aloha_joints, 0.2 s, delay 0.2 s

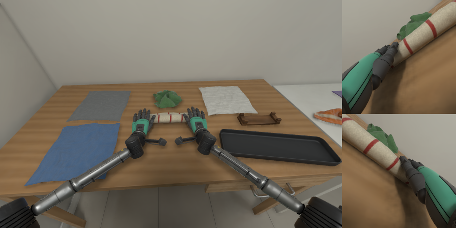R joints 27 28 -50 89 -23 -43 69, 587 -110 836, 48 2 -88, 88 4 48, 28, tips 55 105 73, 27 143 97, 4 153 101, -17 144 99, -40 123 85. L joints 27 31 -53 92 -25 -49 76, 574 124 835, 48 2 -88, -88 -4 -48, 28, tips 55 -105 72, 27 -143 97, 4 -153 102, -17 -145 97, -40 -123 85. Torso joints 324. Base. Head 0 40. Camera 105 0 1386, 73 0 -68, 0 -100 0
[0.475, 0.534, -0.932, 1.603, -0.434, -0.860, 1.324, 0.29, 0.055, -0.105, 0.072, 0.027, -0.143, 0.097, 0.004, -0.153, 0.102, -0.017, -0.145, 0.097, -0.040, -0.123, 0.085, 0.471, 0.488, -0.878, 1.552, -0.399, -0.750, 1.206, 0.29, 0.055, 0.105, 0.073, 0.027, 0.143, 0.097, 0.004, 0.153, 0.101, -0.017, 0.144, 0.099, -0.040, 0.123, 0.085, 0.324, 0.000, 0.000, 0.000, 0.000, 0.700]

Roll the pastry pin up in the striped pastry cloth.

[0.518, 0.499, -0.930, 1.525, -0.407, -0.832, 1.299, 0.32, 0.056, -0.103, 0.076, 0.027, -0.143, 0.098, 0.004, -0.153, 0.103, -0.017, -0.144, 0.097, -0.040, -0.123, 0.085, 0.519, 0.452, -0.881, 1.469, -0.371, -0.725, 1.179, 0.32, 0.056, 0.102, 0.077, 0.027, 0.143, 0.098, 0.004, 0.153, 0.101, -0.017, 0.144, 0.098, -0.040, 0.123, 0.085, 0.323, 0.000, 0.000, 0.000, 0.000, 0.700]
